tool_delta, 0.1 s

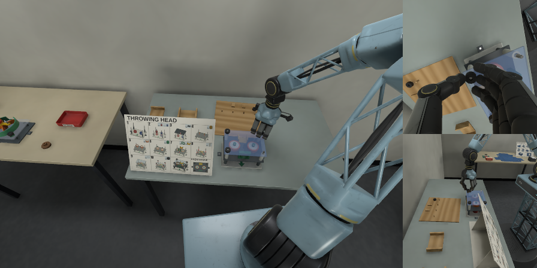R 304 741 606, 0 100 0, -53 0 -85, 21, tips 0 -21 175, 30 16 176, 0 23 178, -30 16 176. Base. Camera 1714, 0 79 62, 100 0 0

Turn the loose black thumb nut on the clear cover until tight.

R501501499500500552485t500509497i500500500m500489497r500500500 B500500500
